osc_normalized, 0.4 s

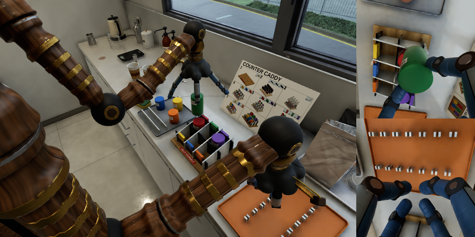R 549 -331 1056, 25 2 -97, -68 71 -16, 25, tips 0 -23 179, 22 0 178, 0 22 178, -23 0 178. L 627 152 1102, 1 0 -100, 57 82 1, 53, tips 0 36 179, 124 0 173, 0 -37 179, -133 0 168. Base. Camera 174 -486 1641, 36 67 -65, 84 -54 -9

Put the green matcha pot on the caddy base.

[0.000, -0.002, -0.001, 0.000, 0.000, 0.000, 0.75, 0.000, 0.000, 0.000, 0.000, 0.000, 0.000, 0.000, 0.000, 0.000, 0.000, 0.000, 0.000, -0.077, -0.514, -0.002, 0.000, 0.000, 0.000, 0.60, 0.000, 0.000, 0.000, 0.000, 0.000, 0.000, 0.000, 0.000, 0.000, 0.000, 0.000, 0.000, 0.000, 0.000, 0.000]
